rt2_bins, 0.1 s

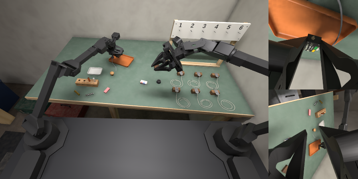R 308 -82 263, 8 79 -60, 1 60 80, 24. L 660 155 67, 49 -18 -85, 36 93 0, 24. Camera -131 2 640, 62 2 -78, 3 -100 0

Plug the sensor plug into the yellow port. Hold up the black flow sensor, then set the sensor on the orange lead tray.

0 128 128 128 128 128 128 163 128 128 127 128 128 128 180
